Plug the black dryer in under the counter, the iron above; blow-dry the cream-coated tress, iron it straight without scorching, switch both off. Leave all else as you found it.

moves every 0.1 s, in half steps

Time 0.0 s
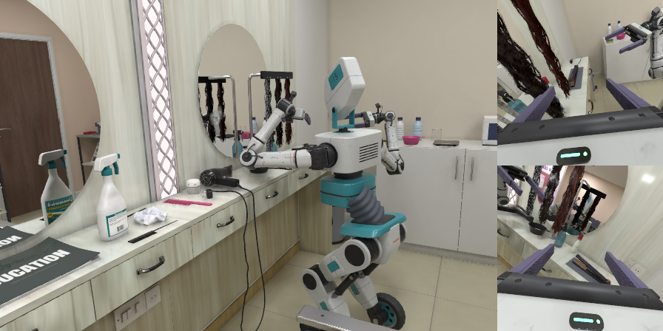C512 R642561801402510516512469594128e711626768 L567551743532536588592511463128e502586669

hold
R500494500 L500494500
R500482500e500482500 L500482500e500482500
R500464500e500464500 L500466500e500466500
R500452500e501454502 L500452500e500454500
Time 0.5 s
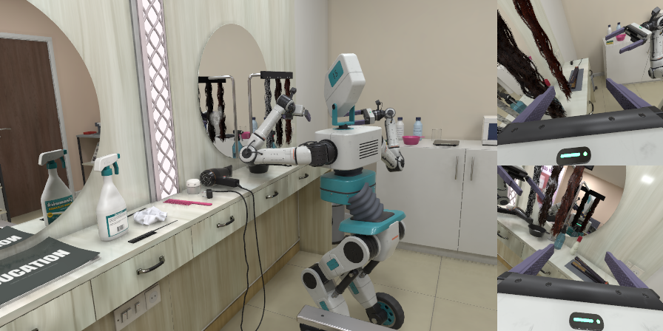C512 R642555801402510516512468594128e711622768 L567545743532536588592511463128e502582669

R500450500e502452504 L500450500e501450502
R500454500e501454502 L500454500e501454502
R500458500e500458500 L500458500e500458500
R500464500e498464496 L500464500e499464498
R500478500e497478493 L500478500e498476496
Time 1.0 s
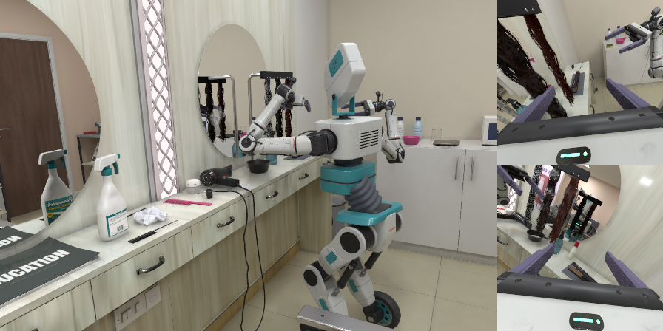C512 R642544801402510516512469594128e711609769 L567534743532536588592511462128e502569669

R500494500
hold
hold
hold
hold
B497500502
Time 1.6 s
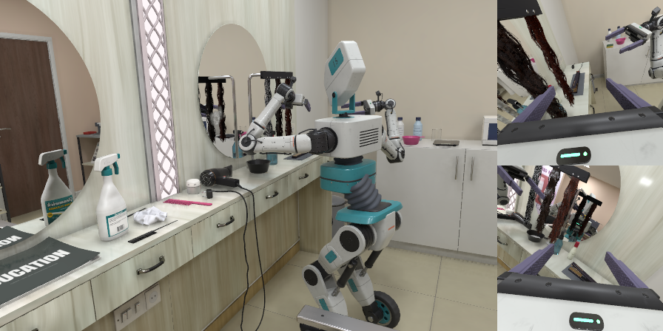C512 R642543801402510516512469594128e711608768 L567533743532536588592511463128e502568669

B490500506
B479500513
B468499520
R501498497 B458499526
B449499532
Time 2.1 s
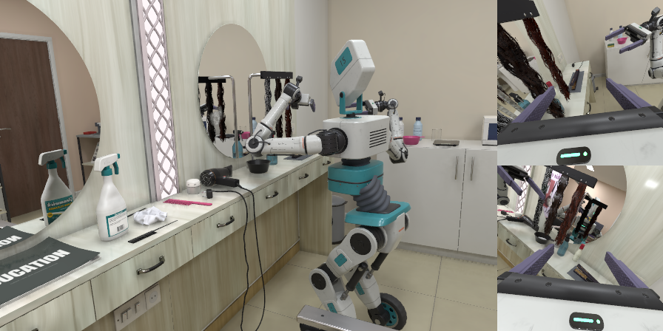C512 R644543793401510510506469595128e715608763 L572534731527536589594510468128e512568652

L501500497 B443498536
B438498539
L500500500 B435498540
B434497541
B436497540
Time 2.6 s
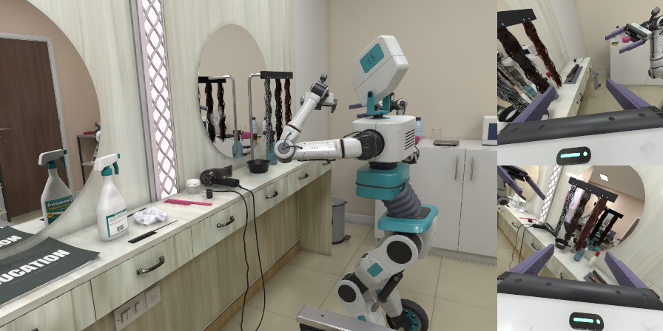C512 R652543770401510495492468595128e726608752 L590534698513536592598511482128e542568612

B439498539
B444498535
B451498531
B459499526
B469500520
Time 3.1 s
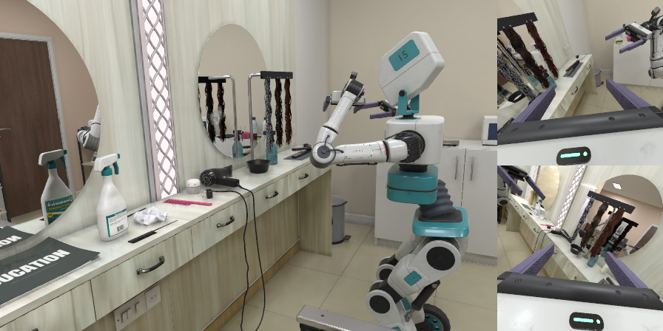C512 R661543753402510483481469593128e737608744 L609533674501536593599511495128e572568582

L498500501 B479500514
R499502503 B490500507
B498500504
B502500507
B504500515
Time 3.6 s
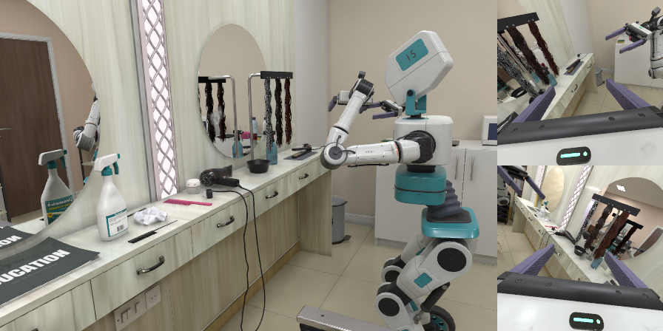C512 R661543750403510479477469592128e737608743 L612533668498536593599511498128e578568575

B505500524
R497500499 B505500531
B506500538
B508500545
B510501551
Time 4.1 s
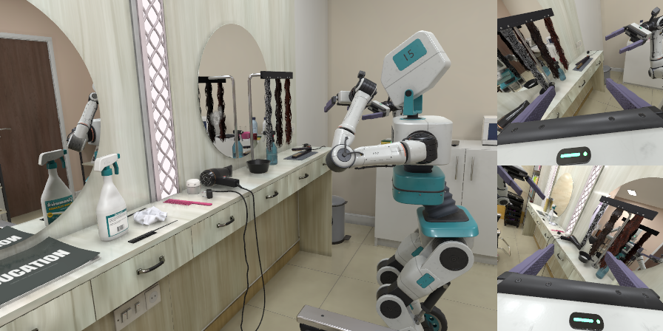C512 R643543746406510467466469589128e719608750 L604533659486536592599511511128e582568563

B511501557
R499498498 L499500498 B512501562
B512501567
B513501571
R499500498 B514501574
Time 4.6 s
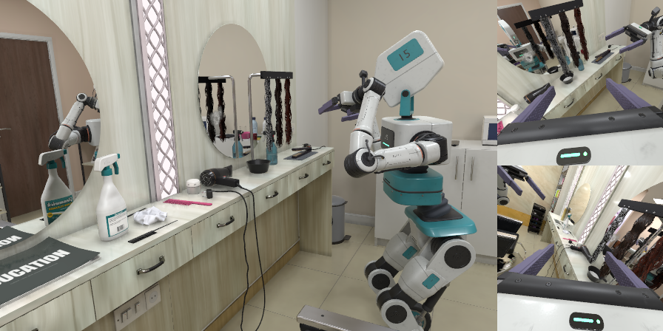C512 R609543732417510445445469578128e682608754 L593533639464536586593511535128e595568540

B515501577
B516501580
R500500500 B516501582
B516501583
B515501583
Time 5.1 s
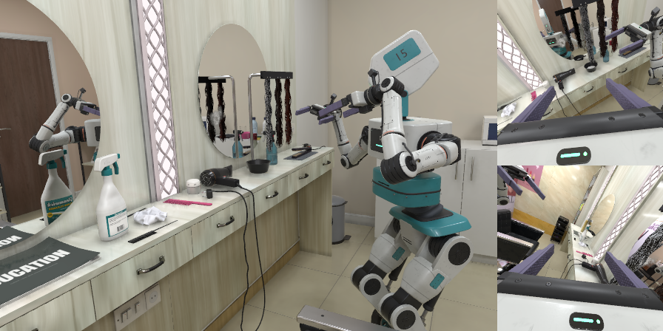C512 R573543704437510423424469557128e636608747 L585533610440536571578511561128e618568517

B515501582
B515501581
B515501580
B515501577
B515501573
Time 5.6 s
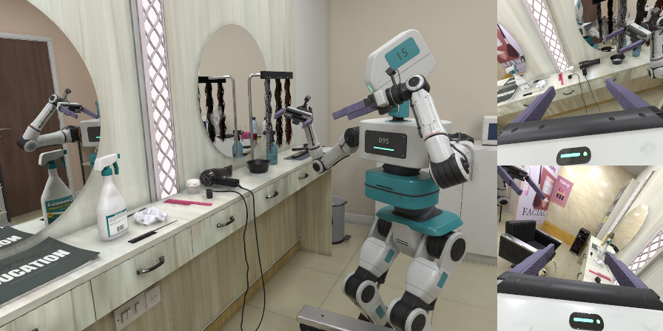C512 R547543666464510407410469532128e594608727 L588533581421536549556511582128e647568501

B514501570
B512501566
B511501560
B510501554
B509500549
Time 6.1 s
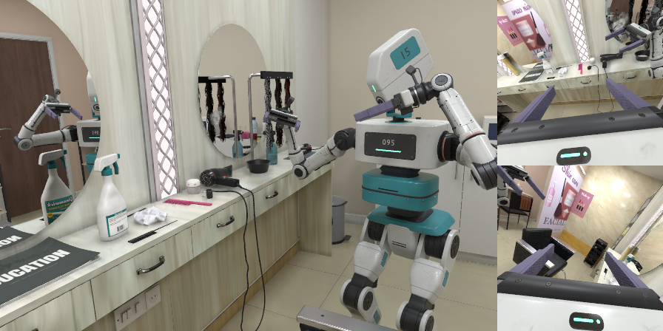C512 R535543632487510401406469509128e567608702 L596533559411536529535511593128e672568496

R501500502 B508500543
B507500536
B506500528
B504500521
R499500503 L499500503 B502500514
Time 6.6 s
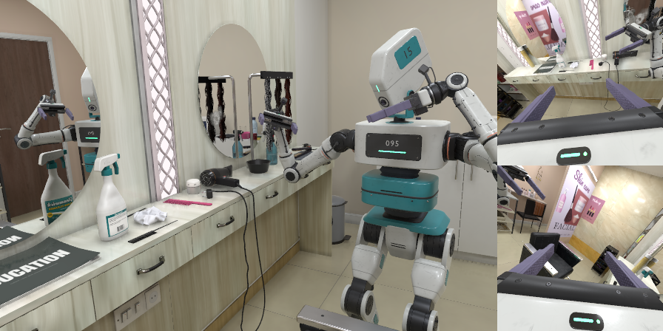C512 R533543613500510400405469497128e555608687 L602533548408536517523510597128e685568496

R500500504 L499500503
hold
hold
hold
hold
L500502500
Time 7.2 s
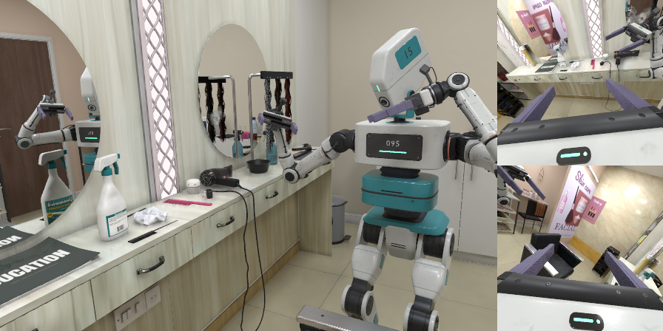C512 R533543612501510400405469496128e554608686 L602533548408536517522511597128e686568496

L498508496499500498500e506500499
L493524490497498493500e526490495
L491544480496494486500e544486491
L492562468497492484500e562480492
L495574459498490481500e575482495
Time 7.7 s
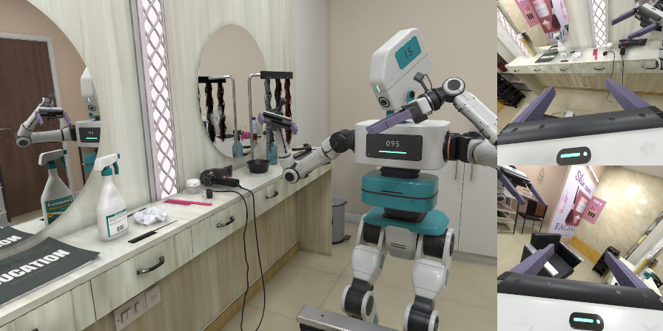C512 R533544612501510400405469496128e554608686 L600545542412546511518511598128e695566495

L501584447499488478500e582480498
L508586439504488479500e583482505
L515582436507486482500e583486509
L520572441511486484500e576486512
L520556452510488489500e560492513
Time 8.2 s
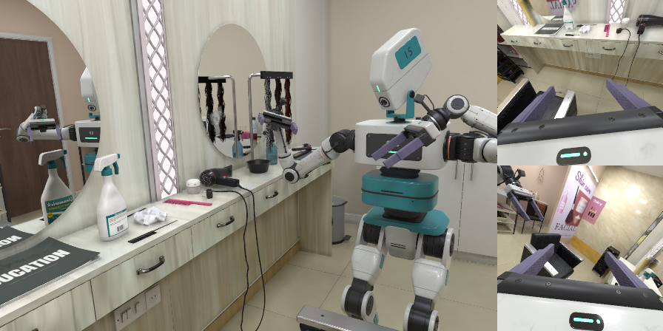C512 R533543612501510400405469496128e554608685 L604566527420560505507502600128e717561496

L515540465506490493500e537496510
L510522483503494497500e520498506
hold
L502500499
hold
hold
